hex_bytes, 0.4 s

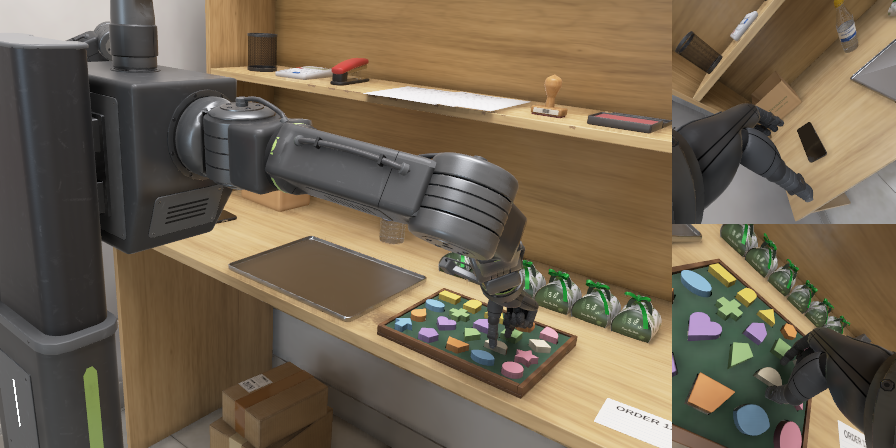R 303 511 929, -1 100 0, 70 1 72, 22, tips 13 15 105, 13 62 106, 6 37 58, -8 35 50, -18 34 46. L -390 271 1424, 0 100 0, -66 0 -75, 81, tips 13 10 103, 18 -89 104, 3 -90 105, -11 -90 102, -24 -88 86. Base. Camera 552, 2 33 94, 100 -5 0

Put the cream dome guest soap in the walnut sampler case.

7E56215407F67F086E4657FF7117E87FF8FA7EF8007FE8208017E78317FD7FF811800800800800800800000800800800800800800800800800800800800800800800800800800
